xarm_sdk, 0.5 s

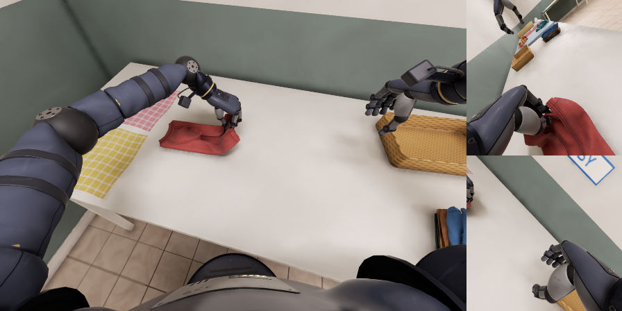R 415 -378 243, 0 0 -100, 99 -13 0, 51, tips 15 14 124, 21 79 125, 4 79 125, -12 80 121, -28 82 109. L 570 -35 88, -2 -8 -100, 26 96 -9, 0, tips 15 -38 125, 22 -52 126, 2 -49 125, -12 -47 122, -28 -49 110. Base. Head -5 55. Camera 122 -7 558, 57 -5 -82, -9 -100 0
right.set_servo_cartesian([414.6, -377.6, 242.7, 180.0, -0.2, 82.7])
right.set_gripper_position(447)
right.move_thumb(15.1, 13.9, 124.0)
right.move_index(21.1, 79.5, 125.4)
right.move_middle(4.0, 79.3, 125.2)
right.move_ring(-12.5, 79.7, 121.3)
right.move_little(-27.9, 82.0, 108.8)
left.set_servo_cartesian([569.7, -34.9, 88.2, -175.1, 0.0, 164.7])
left.set_gripper_position(0)
left.move_thumb(15.2, -38.0, 124.6)
left.move_index(21.5, -51.9, 126.2)
left.move_middle(2.1, -48.9, 125.4)
left.move_ring(-12.3, -47.3, 121.9)
left.move_little(-27.9, -49.1, 109.6)
base.move(0.0, 0.0, 0.0)
head.move(-4.9, 55.0)

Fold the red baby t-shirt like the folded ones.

right.set_servo_cartesian([414.6, -377.5, 242.6, 180.0, -0.1, 82.7])
right.set_gripper_position(448)
right.move_index(21.0, 79.5, 125.4)
right.move_middle(4.1, 79.8, 125.1)
right.move_little(-27.8, 82.1, 108.7)
left.set_servo_cartesian([574.8, -17.0, 102.6, -174.0, 0.1, 164.6])
left.move_thumb(19.5, -73.5, 106.3)
left.move_index(18.5, -30.1, 115.5)
left.move_middle(4.8, -38.9, 120.0)
left.move_ring(-12.3, -48.0, 121.9)
left.move_little(-27.8, -49.5, 109.6)
head.move(-5.0, 55.0)
